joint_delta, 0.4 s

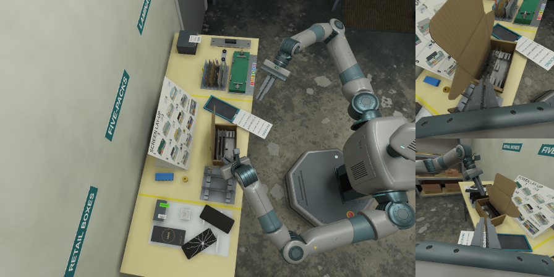R joints 79 87 -54 122 -63 52 -15, 533 -331 227, 56 67 -50, 77 -64 0, 6. L joints 88 16 -64 84 -99 80 -5, 722 -64 138, 28 -49 -82, -93 -36 -10, 6. Torso joints 504. Base. Camera 734 263 1360, 5 -34 -94, -100 6 -7

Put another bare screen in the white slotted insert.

R500500500500500500500502 L472591503663377472741502 B500500500
